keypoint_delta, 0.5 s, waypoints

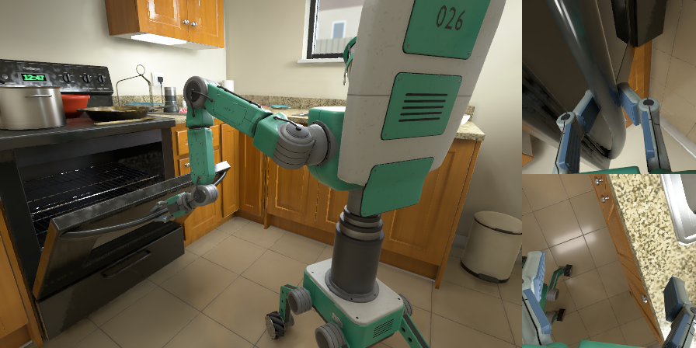R 548 69 1460, -15 94 31, 90 0 43, 116. L -374 459 876, -88 45 16, 41 88 -26, 20. Base. Camera 1105, 1 32 95, 100 -2 0

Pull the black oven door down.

R501500500498500500498501500 L563617458489479507499493501 B500500500
